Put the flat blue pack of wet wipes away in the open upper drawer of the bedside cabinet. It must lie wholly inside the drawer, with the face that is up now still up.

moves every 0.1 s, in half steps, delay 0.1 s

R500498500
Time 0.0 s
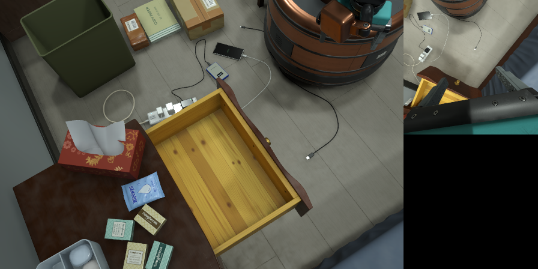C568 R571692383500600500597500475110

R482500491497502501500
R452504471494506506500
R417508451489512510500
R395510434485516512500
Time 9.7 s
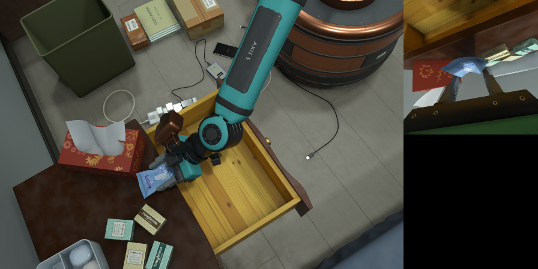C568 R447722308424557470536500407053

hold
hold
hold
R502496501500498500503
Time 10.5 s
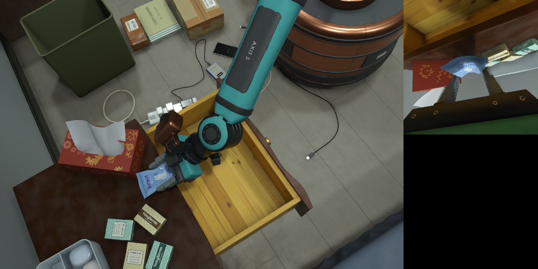C568 R447722308424558470536500407053

R547494545500534500500
R557494556500544500500
R557498559500548500500
R558500562500550500500
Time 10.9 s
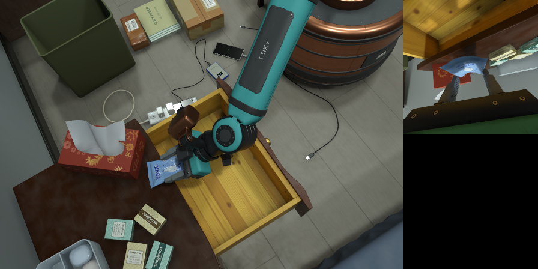C568 R455722316419557487515500401053

R557508559500552500500
R555516558502552501500
R551528553502552501500
R548540548502552501500
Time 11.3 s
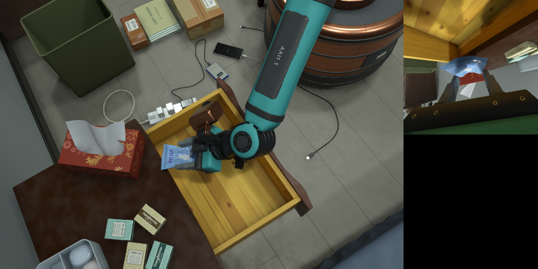C568 R464725325419557511487499401053

R541552543501552498500
R535562535501552498500
R526580526501546498500
R515598517502536501500
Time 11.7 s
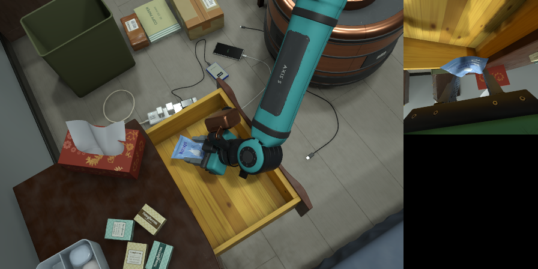C568 R469735331425558533460500408053

R510618511502524501500
R504632505
R502632504500506500500
R502626504
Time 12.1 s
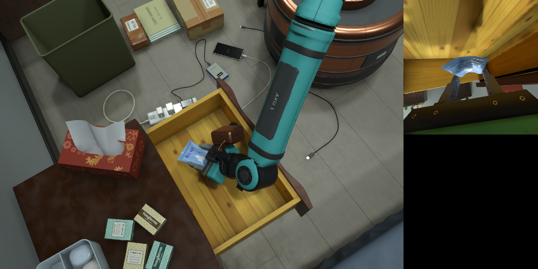C568 R470753332429557541451500413053

R502604504
R502582501
R502554501
R502528501
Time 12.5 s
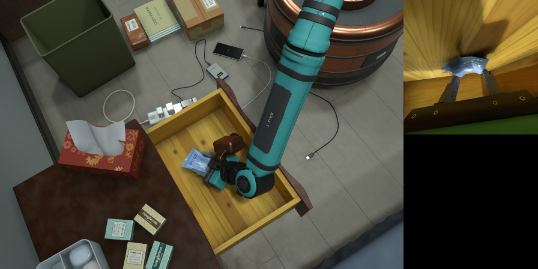C568 R470771332429557541450500413053

R502510501
hold
hold
R502498501500500500536
hold
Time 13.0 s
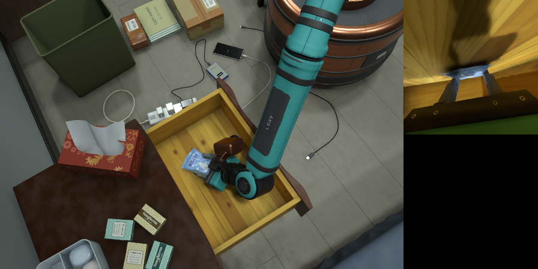C568 R470773332429557541450500413053

hold
hold
R500488500
R501460498
